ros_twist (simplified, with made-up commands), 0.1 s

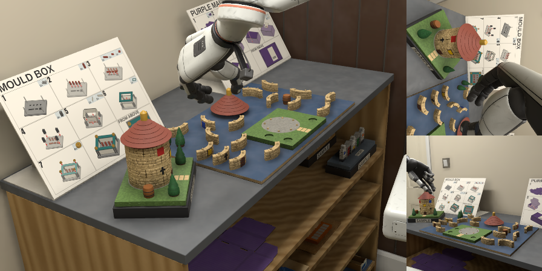R 564 186 223, 0 -69 -73, 95 22 -21, 44, tips 22 31 177, 33 95 178, 9 98 178, -14 57 94, -31 55 85. Base. Camera 31 1316 708, 41 -80 -43, -90 -43 -6

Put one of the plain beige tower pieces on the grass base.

twist: {linear: {x: 0.000, y: 0.000, z: 0.000}, angular: {x: 0.00, y: 0.00, z: 0.00}}
gripper: {position: 0.032}
thumb: {thumb_x: 0.000, thumb_y: 0.028, thumb_z: 0.000}
index: {index_x: 0.000, index_y: 0.000, index_z: 0.000}
middle: {middle_x: 0.000, middle_y: -0.039, middle_z: 0.000}
ring: {ring_x: 0.000, ring_y: 0.000, ring_z: 0.000}
little: {little_x: 0.000, little_y: 0.000, little_z: 0.000}
cmd_vel: {linear: {x: 0.000, y: 0.000}, angular: {z: 0.00}}
